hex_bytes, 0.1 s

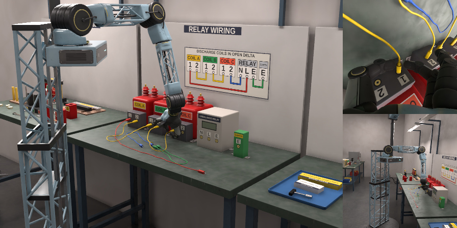R -15 704 2375, -13 79 60, -63 -53 56, 18, tips 0 -22 158, 30 97 175, 0 19 161, -30 106 172. Base. Camera 763, 0 24 97, 100 0 0

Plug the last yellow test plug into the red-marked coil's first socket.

80A7F97FD800800800E468008218008008397D68007FD7EF8008297E5800800800
